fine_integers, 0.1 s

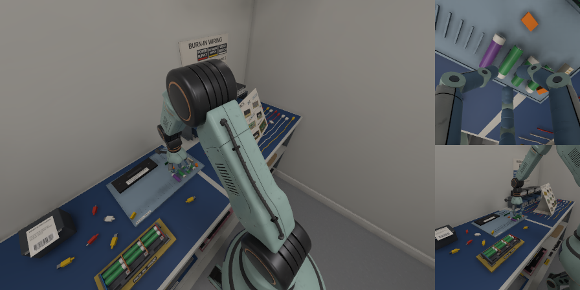R 468 -62 65, 0 1 -100, 5 -100 -1, 29, tips 0 -22 146, 19 11 147, -20 11 147. Base. Camera 27 148 680, 47 -53 -70, -75 -66 0
46843,-6243,6466,-31306,-827,-15,2911,0,-2244,14623,1943,1142,14697,-1959,1143,14682,0,0,0

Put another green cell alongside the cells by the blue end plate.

47238,-6842,5366,-31381,-418,-104,2938,0,-2202,14608,2007,1211,14637,-1985,1197,14665,5,15,0
